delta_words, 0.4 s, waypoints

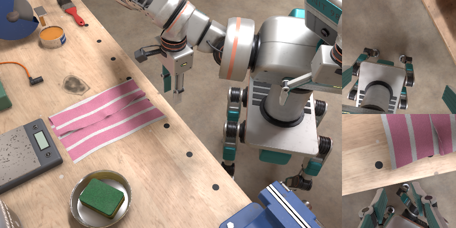R 10 672 613, -1 100 1, -53 -1 84, 44. L 367 602 502, 1 100 8, -98 0 20, 144. Camera 765, 1 78 62, 100 -1 0

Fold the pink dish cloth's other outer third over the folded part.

R left 12 down 14 near 8 cw 1 close 10 L right 0
